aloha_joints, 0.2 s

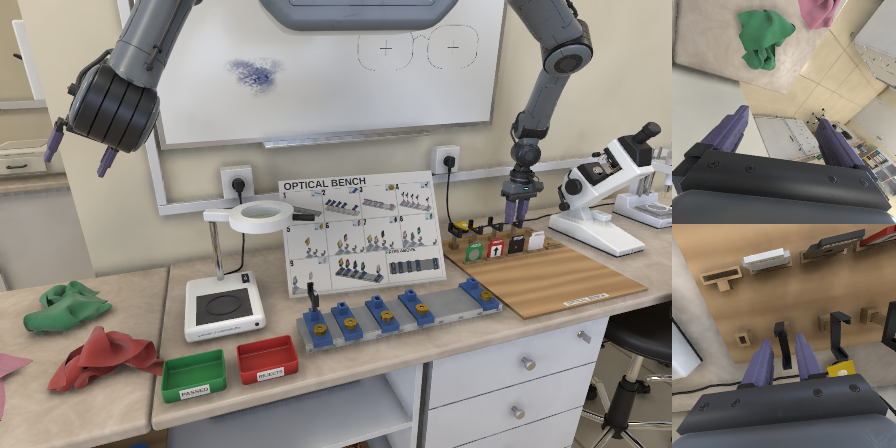R joints 25 57 -67 50 -44 -3 66, 325 -579 77, 0 0 -100, -16 99 0, 32. L joints -41 17 33 129 14 -88 0, 191 592 351, 0 57 -82, -48 72 50, 94. Torso joints 672. Base. Camera -766 142 562, 91 -13 -39, -14 -99 -2
[-0.722, 0.297, 0.576, 2.250, 0.242, -1.537, 0.006, 1.00, 0.443, 0.988, -1.169, 0.881, -0.766, -0.050, 1.154, 0.34, 0.672, 0.000, 0.000, 0.000]

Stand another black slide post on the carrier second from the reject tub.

[-0.722, 0.296, 0.576, 2.250, 0.242, -1.536, 0.005, 1.00, 0.448, 0.940, -1.180, 0.800, -0.749, -0.032, 1.125, 0.34, 0.672, 0.000, 0.000, 0.000]
